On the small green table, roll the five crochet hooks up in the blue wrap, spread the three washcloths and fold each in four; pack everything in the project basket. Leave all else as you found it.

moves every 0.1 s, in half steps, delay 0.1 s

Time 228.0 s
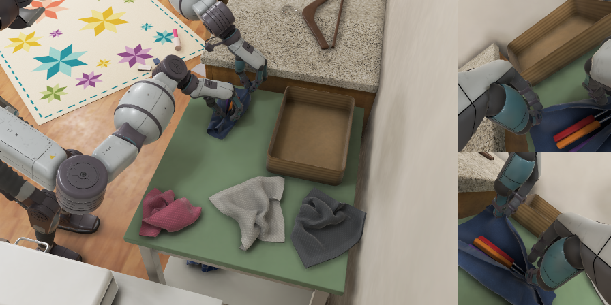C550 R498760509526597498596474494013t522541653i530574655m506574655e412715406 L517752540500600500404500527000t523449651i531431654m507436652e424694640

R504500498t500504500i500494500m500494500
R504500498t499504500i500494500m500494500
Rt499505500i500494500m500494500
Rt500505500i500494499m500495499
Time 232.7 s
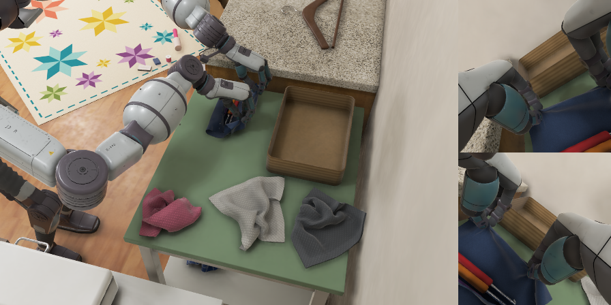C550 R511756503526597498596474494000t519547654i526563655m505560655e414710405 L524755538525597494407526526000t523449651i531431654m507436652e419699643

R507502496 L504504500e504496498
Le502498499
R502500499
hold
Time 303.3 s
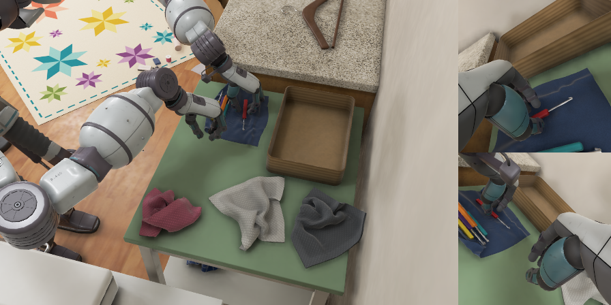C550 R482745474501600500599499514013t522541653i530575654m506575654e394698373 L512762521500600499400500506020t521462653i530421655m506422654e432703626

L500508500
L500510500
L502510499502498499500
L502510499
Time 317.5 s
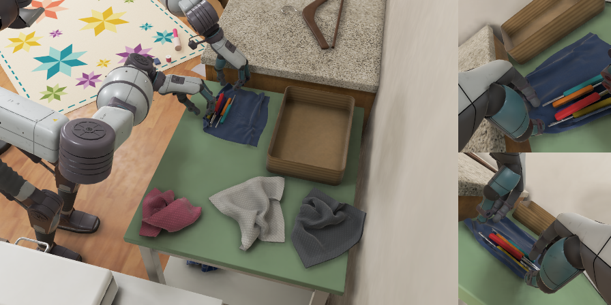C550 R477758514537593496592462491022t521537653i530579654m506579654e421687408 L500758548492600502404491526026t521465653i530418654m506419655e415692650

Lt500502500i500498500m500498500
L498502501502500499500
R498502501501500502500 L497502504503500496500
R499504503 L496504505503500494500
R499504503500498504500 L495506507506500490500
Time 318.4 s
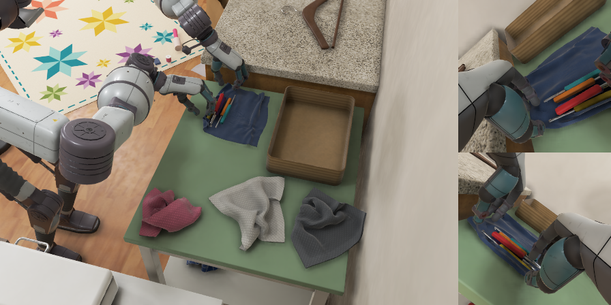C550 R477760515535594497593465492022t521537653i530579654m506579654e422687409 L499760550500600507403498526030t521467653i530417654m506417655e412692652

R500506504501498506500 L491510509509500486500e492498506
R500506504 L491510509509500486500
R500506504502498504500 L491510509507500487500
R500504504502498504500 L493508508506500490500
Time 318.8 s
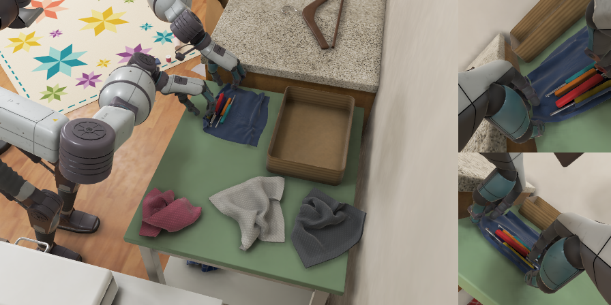C550 R477761516531595498595469493022t521537653i530579654m506579654e422688409 L497762553511598514404507526030t521467653i530417654m506417655e410693653

R501502502 L497504506505500493500
L497504504
L498502501501500497500
hold
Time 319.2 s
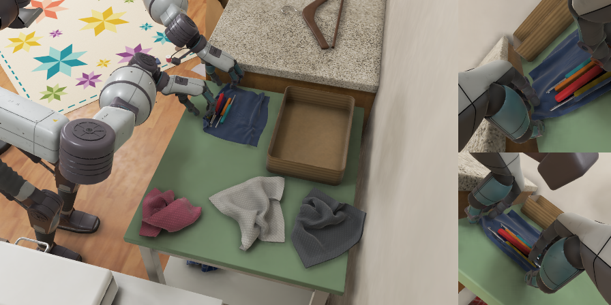C550 R477762517529596499595471494022t521537653i530579654m506579654e421688409 L497763554516597517404512526030t521467653i530417654m506417655e409693654

hold
hold
R503502501498502501500
R503502501498506501500 L500502500
R503502501500508500500 L501504502
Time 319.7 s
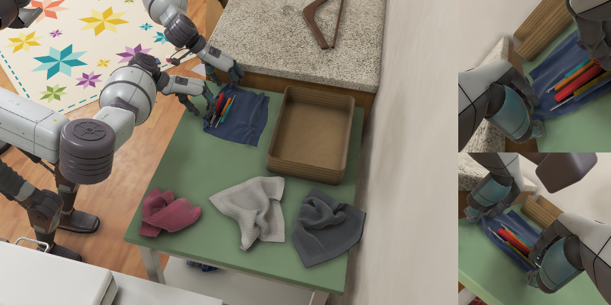C550 R477762517529596498595471494022t521537653i530579654m506579654e422688409 L496763555517597517404512526030t521467653i530417654m506417655e409693654

R503504501500508500500 L499506503
R503506501500510500500 L499506503
R501508502
R500508500 L500504500
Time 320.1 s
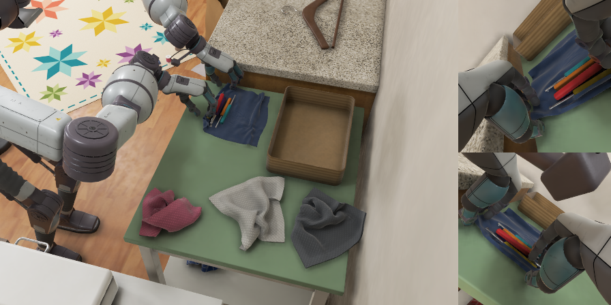C550 R477763517529596496595471487022t521537653i530579654m506579654e423689412 L496764555517597517404512526030t521467653i530417654m506417655e409694654

R500508500 L500504500
R500506500 L500504500
R500504500 L500504500
R500502500
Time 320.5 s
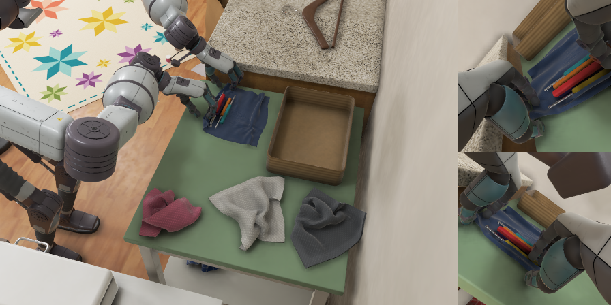C550 R477764517529596496595471486022t521537653i530579654m506579654e423690412 L496764555517597517404512526030t521467653i530417654m506417655e409694654

hold
hold
Rm500499500
hold
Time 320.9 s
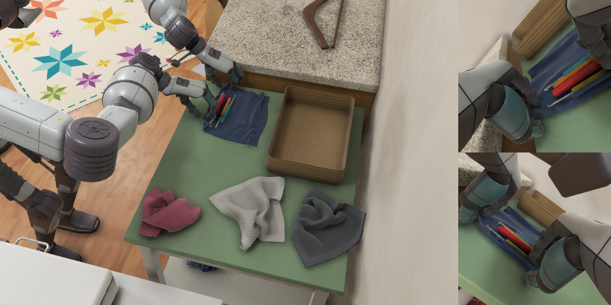C550 R477764517529596496595471487022t521537653i530579654m506580655e423691412 L496765555517597517404512526030t521467653i530417654m506417655e409694654

Lt501501501
hold
hold
Ri500501500m500499500
R503502501499500498500t500501500 Lt501502500
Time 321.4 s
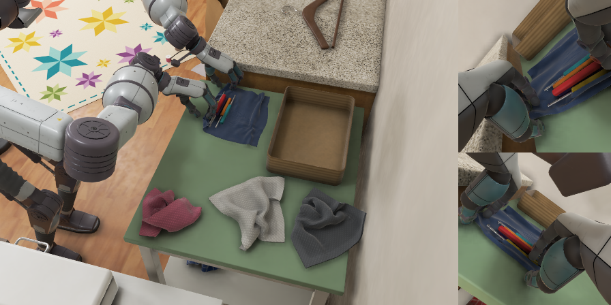C550 R477764517529596496595471487022t521537653i530579654m506579655e423691412 L496764555517597517404512526030t521467654i530417654m506417655e409694654

R503500501500502496500t500505499i500498500m500498500
R503500501499502494500t501513497i500492498m500496498
R504500500499500494500t501514496i500490497m500495498 Lt502502500
R504500500499500494500t502518494i500488496m500494497
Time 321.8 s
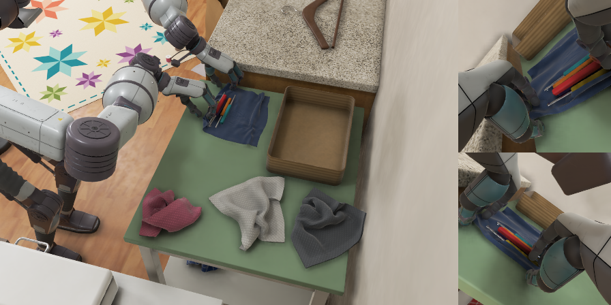C550 R478764517532595495594468486015t522542652i530577654m506577654e423691413 L496764555517597517404512526030t521467653i530417654m506417655e409694654

R504500498499500494500t499492502i500505502m500501501
R502502499499500494500t499491504i500505503m500500502e504496507
R504500500499500494500t499493504i500503503m500499502e506484508
R504500500499500494500i500497501m500496501e509474513
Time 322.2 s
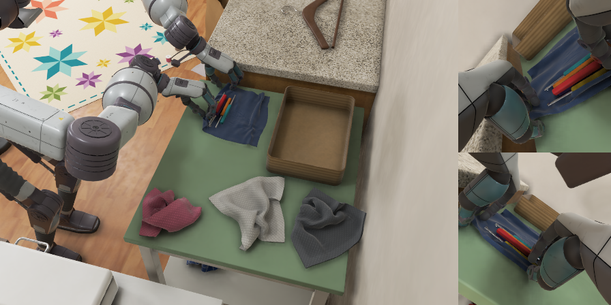C550 R479764517536593494592464486009t522545652i530574654m506575654e423691414 L496764555517597517404512526030t521467653i530417654m506417655e409694654

R504500500499500494500t500504500i500495500m500495500e511466517
R502500499499500494500t500505500i500494500m500495500e511464517
R502500499499500494500i500494500m500495500e510466515
Rt500504500i500494500m500495500e507478512
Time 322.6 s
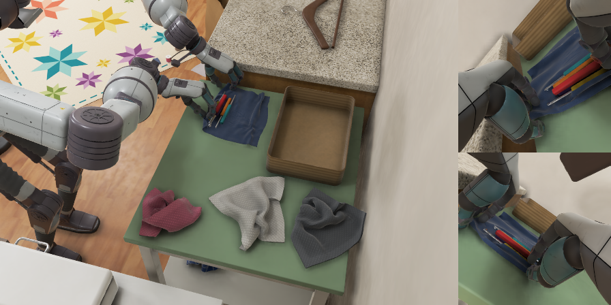C550 R480764517540591494590459487003t522547653i530570655m506570655e425684417 L496764555517597517404512527030t521467653i530417654m506417655e409694654

Rt500505500i500495500m500499500
Ri500499499
Rt500507499i500500499 Lt501501501
Rt500508497i500492497m500496498
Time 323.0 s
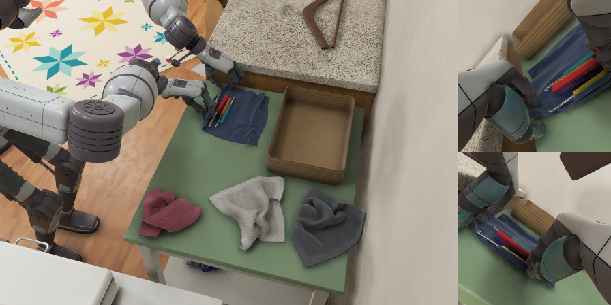C550 R480764517542591494590458487000t522550654i530566656m506567655e426681418 L496764555517597517404512526030t521467653i530417654m506417655e409694654

Ri500493498m500495499
Rt501508497
Rt502510497i499495498
Rt502508498i499496498
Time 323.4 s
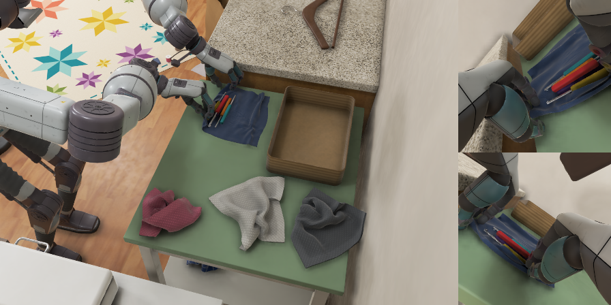C550 R480763517542590494589457487000t520550653i530561654m506564654e426681418 L496764555517597517404512527030t521467653i530417654m506417655e409694654

hold
Lt502502500
L502504499501500502500
L502504499502500508500
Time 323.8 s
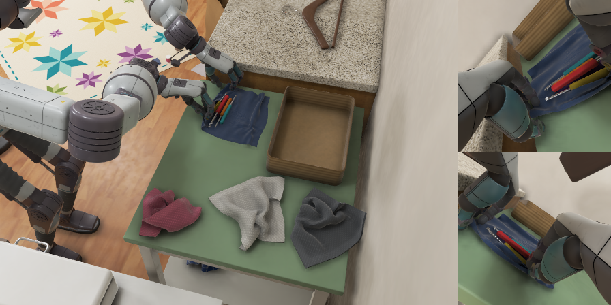C550 R480763517542591494590458487000t519549654i529561654m506564654e426681418 L496764555517597517404512526030t521467653i530417654m506417655e409694654

L504504500502500512500
Lt501502501
hold
L500504500
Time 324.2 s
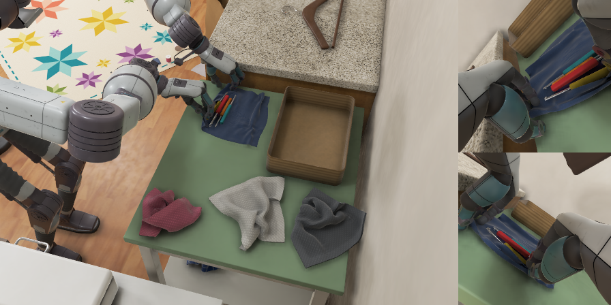C550 R480763517542591494590458487000t519549654i529561654m506564654e426681418 L497765555511598518404506527030t523468653i530417654m506417655e410694653

Lt499499500i500501500m500502500
L498504501t499497499
L496504502t500492498i500504499m500503499
L496504502t501484496i500509498m500505498
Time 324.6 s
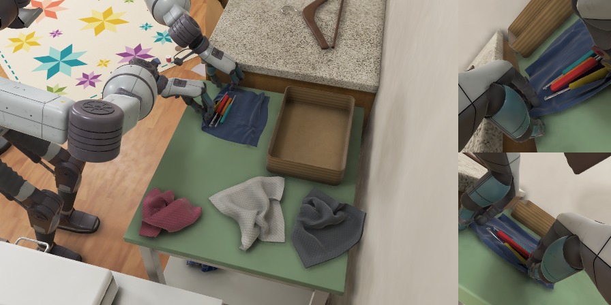C550 R480763517542591494590458487000t519549654i529561654m506564654e426681418 L496765555511598518404506527029t522467654i530417654m506418655e410694653

L496504502t501485496
Lt501482494i500511497m500506498
Ri500497499 L496500502t501486495i500510497m500506498
L496502502t501490497m500505499
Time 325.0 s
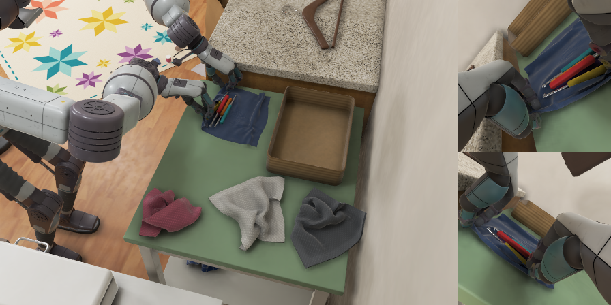C550 R480763517542591494590458487000t519549654i529560654m505564655e426681418 L495765555511598518404506527003t523449649i530427652m506424653e410694653

L496504502t501491497i499508498m500504499
L496506502t501490497i499509498m500503500
Rt503509498 L496508502i499510497m500503500
L496508502t502489496i500511496m500503500
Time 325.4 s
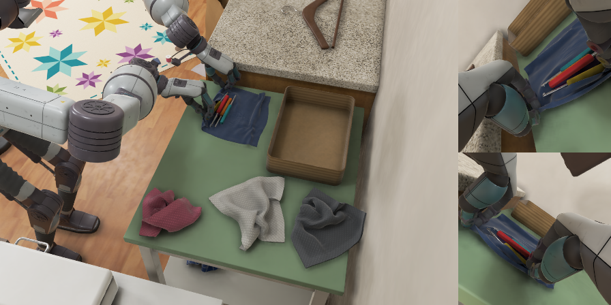C550 R480763517542591494590458487000t519549654i530561654m505564655e426681418 L495766556512598518404506527000t522446648i529428653m506429651e409694654

L495508503t502488496i500512496m500503500
Li500513496
L495508503m500502500
L495508503t502487495i500514495m500502499
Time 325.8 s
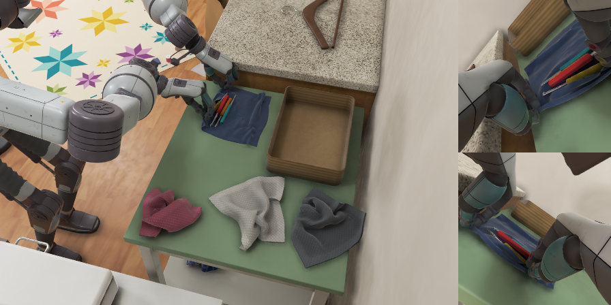C550 R480763517542591494590458487000t519550654i530561654m505564655e426681418 L494765556512598518404507527000t522445649i530427653m506433652e408694654

Li500515495
L498508501m500502499
L498506501
hold
Lt502486495i499515495
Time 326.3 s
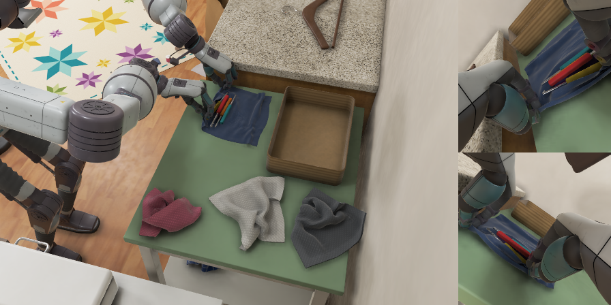C550 R480763517542591494590458487000t519550654i530561654m505564655e426681418 L493765556512598518404507527000t522445649i530427654m506434651e408694655

hold
Lt502486494m501502500
L500508500t502485494i499516494
hold
Lm500502499
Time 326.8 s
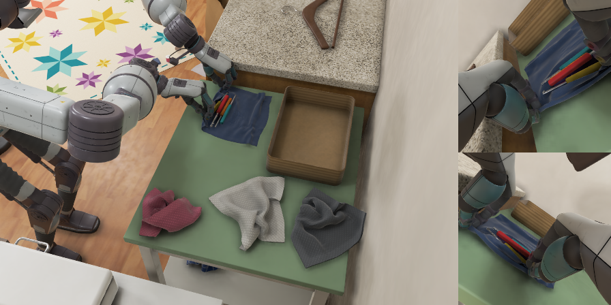C550 R480763517542591494590458487000t519550654i530561654m505564655e426681418 L493765556512598518404507527000t522445650i530427654m506435651e408694655

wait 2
R502504499 L500506500
R502502499499500503500 L500504500
R502498499 L500500500
R502496499500500504500 L500496500501500502500i500517494
R500492500 L498492501
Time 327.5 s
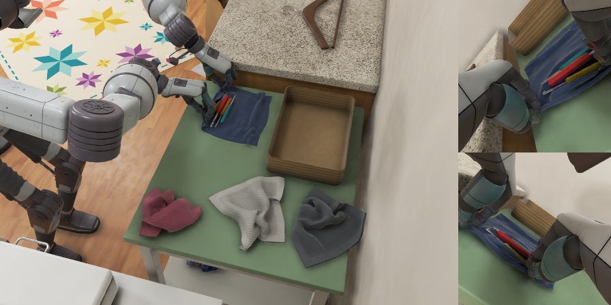C550 R480763517541591493590459487000t519550654i530561654m505564655e426681418 L493765556511598518404506527000t522445650i530427654m506435651e408694655

R500490500502500504500m500498499 L497488499t501492497i499512496m500500501
R498488501t503510497i500495498 L497486499503498501500t500498500i499507498m500497502
R500488500500500504500t504511497i500494498m501497499 L499488498
R500490500t504512497 L500490500t501497499i500508498m500499501
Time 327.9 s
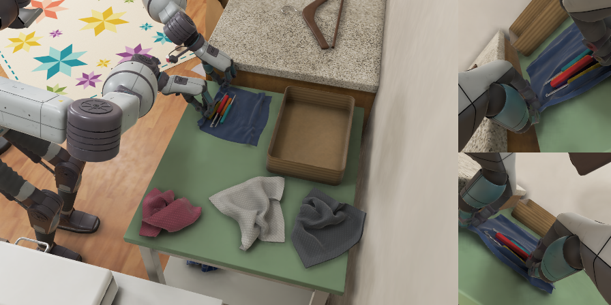C550 R479761517538592494591461487000t518550654i530560654m505564654e426679417 L492762556511598519404505526000t521445651i530428654m506434652e408693655

R500494500t504513496i499494498 L500490500
R500496500501500502500t504514496i499492497m500496498 Lm500501500
R500496500t504514495 L500496500t501495499
Rt504515495i499490497
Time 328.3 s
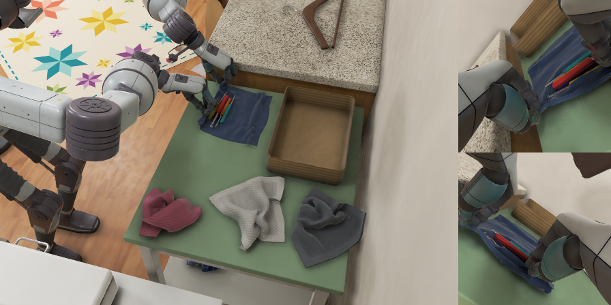C550 R480760517537593494592463486000t519551654i530561655m506564655e426678416 L492761556511598519404505526000t521447651i530429655m506434653e408693655

Rt504516495i499490496m500496498 Li499508498
Rt504517495i499489496m500495498 Lt501494498i499508497m500501500
Rt504517494i499488495 Li499509497
Rt505518494
Rt505519493i499487495m501496498
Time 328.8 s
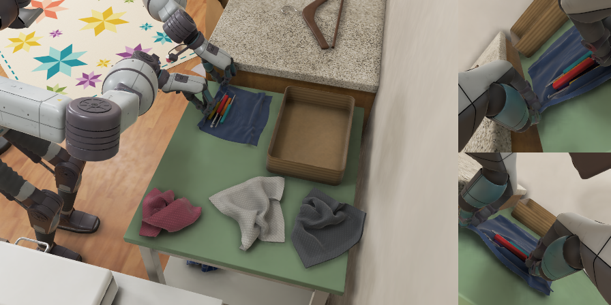C550 R479760517537593494592463486000t518553653i530561654m505561654e426678416 L492761556511598519404505526000t521446652i530429655m506434653e408692655

Rt505520492
Rt505521492i498487495m501495497
Rt505522491
Rt505523491i498486494
Rt506524491i499484493m500494497
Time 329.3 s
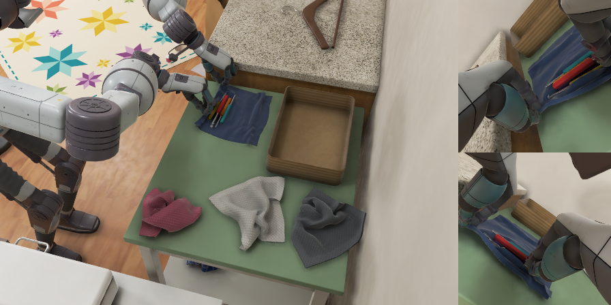C550 R479760517537593494592463486000t518553653i529562655m506562654e426678416 L492761556511598519404505526000t521446652i530429655m506434653e408692655

hold
Rt506525490i500482492m501493496
R502498499501500502500t508527489 L500498500
R504496498500498504500t507527489i501481492 L502494499498502501500
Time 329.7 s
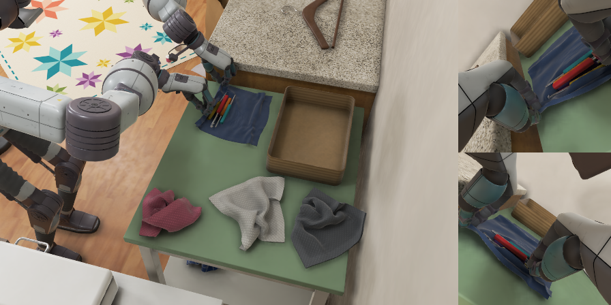C550 R479760517536593494592463486000t518553653i530561654m506562654e426678416 L492761556511598519404505526000t521446652i530429655m506434653e408692655

R507490496501498506500i496483493m501492496 L504490498497502504500
R509488495500498509500 L506488499
R512486493501498511500 L508488498499500503500
R517488493502498512500 L510488497497500504500
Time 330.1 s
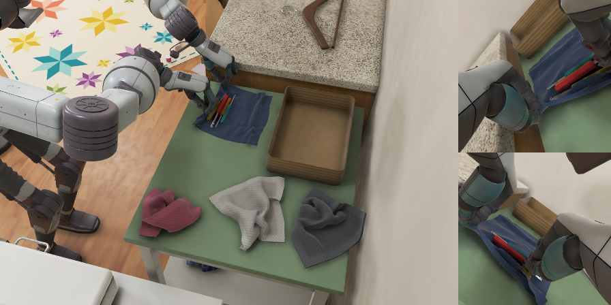C550 R481758516533594495594467487000t518554653i531560654m506562654e425676415 L493759556509598518404504527000t521446652i530429655m506435653e409692655

R520490491501498511500t503498500i500505501m499502500 L513490495498500505500
R521492493501498511500t502497500m499503501 L517494493499500507500
R521496493503498510500 L517498493501500506500
R521496493503498510500t501499499 L518496495500500504500
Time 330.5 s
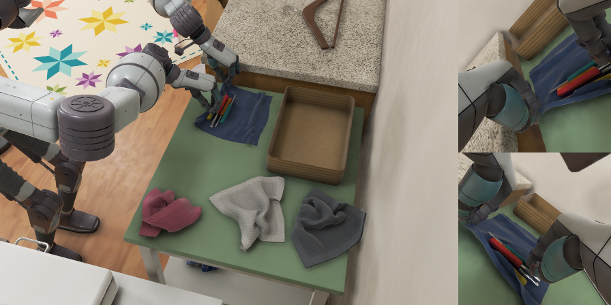C550 R485756514524597497596476489000t519552653i531564655m506564655e424673412 L496757554505598517404500527000t521446652i530429655m506434653e411692653

R520496494501498511500t501502499i500499499m500500499 L518496495500500504500
R520494494500498509500t501504499i500497499m500498499 L518496495500500504500
R518494495502498508500t502512496i500492497m500496498 L515498494500500504500
R515496494501498506500t502505499i500497499m500498499 L513498495500500504500
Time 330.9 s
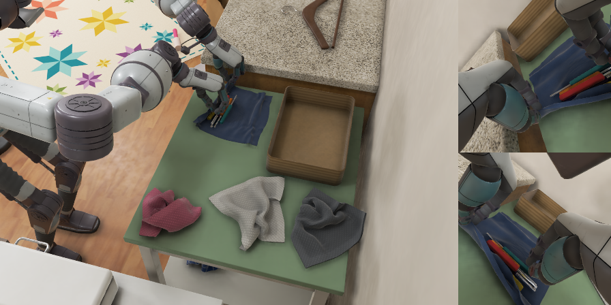C550 R489755513517599498598483490000t519552652i531564655m505565654e424671411 L499756553501598517404497527000t521447652i530429655m506434653e414692650

R512498496500498504500t501502500i499499500m500499500 L509498495
R506498499 L506498499
R504498498
Rt501501499i500499499
